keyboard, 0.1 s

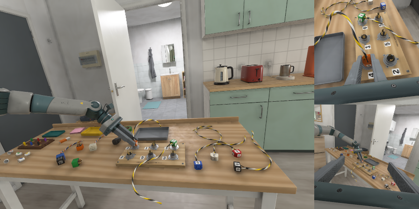R 223 69 59, -53 7 85, 85 0 53, 128. L -163 363 625, 70 71 -13, -19 0 -98, 24. Camera 1233, -3 28 96, 99 12 0

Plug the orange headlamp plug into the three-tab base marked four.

R> a1 L> x24
